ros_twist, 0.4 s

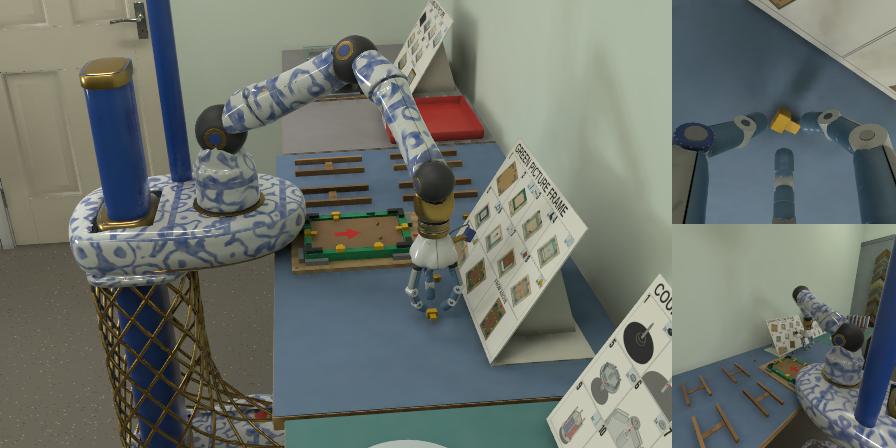R 462 -342 39, 0 0 -100, 1 -100 0, 32, tips 0 -24 146, 21 12 147, -21 12 147. Base. Camera 217 -1694 901, 4 89 -45, 100 -7 -4

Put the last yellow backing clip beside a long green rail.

twist: {linear: {x: 0.000, y: -0.001, z: -0.039}, angular: {x: 0.00, y: 0.00, z: 0.00}}
gripper: {position: 0.033}
thumb: {thumb_x: 0.000, thumb_y: 0.000, thumb_z: 0.000}
index: {index_x: 0.000, index_y: 0.000, index_z: 0.000}
middle: {middle_x: 0.000, middle_y: 0.000, middle_z: 0.000}
cmd_vel: {linear: {x: 0.000, y: 0.000}, angular: {z: 0.000}}
